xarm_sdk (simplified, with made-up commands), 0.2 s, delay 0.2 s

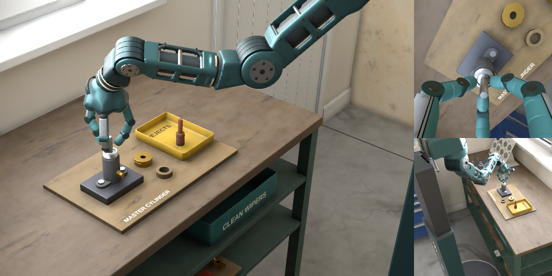R 569 269 137, 0 0 -100, -99 13 0, 22, tips 0 -19 152, 18 10 152, -16 9 152. Base. Camera -173 1355 979, 35 -77 -54, -90 -43 2
arm.set_servo_cartesian([569.3, 269.5, 137.2, -179.7, 0.1, -97.2])
arm.set_gripper_position(126)
arm.move_thumb(0.0, -19.1, 151.8)
arm.move_index(17.7, 10.2, 151.6)
arm.move_middle(-15.8, 9.1, 152.2)
base.move(0.0, 0.0, 0.0)

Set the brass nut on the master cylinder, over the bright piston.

arm.set_servo_cartesian([569.2, 269.5, 160.9, -179.7, 0.1, -97.2])
arm.set_gripper_position(393)
arm.move_thumb(0.0, -42.3, 152.5)
arm.move_index(36.7, 21.4, 152.1)
arm.move_middle(-36.9, 21.2, 152.1)
